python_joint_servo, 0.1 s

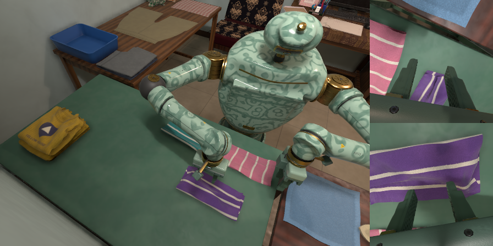R joints 117 35 -101 105 -117 98 45, 541 -143 846, 6 0 -100, -11 -99 -1, 44. L joints 108 32 -79 114 129 -122 33, 503 101 901, 15 -1 -99, 99 0 15, 41. Torso joints 168. Base. Camera 879 -147 1541, -62 -17 -77, -30 95 3
right.servo_j([2.041, 0.619, -1.754, 1.830, -2.041, 1.713, 0.783])
right.gripper.move(0.044)
left.servo_j([1.887, 0.551, -1.377, 1.985, 2.248, -2.124, 0.578])
left.gripper.move(0.041)
torso.move(0.168)
base.move(0.000, 0.000, 0.000)

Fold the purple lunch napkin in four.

right.servo_j([2.031, 0.561, -1.745, 1.746, -2.009, 1.746, 0.808])
left.servo_j([1.908, 0.610, -1.371, 2.073, 2.273, -2.146, 0.539])
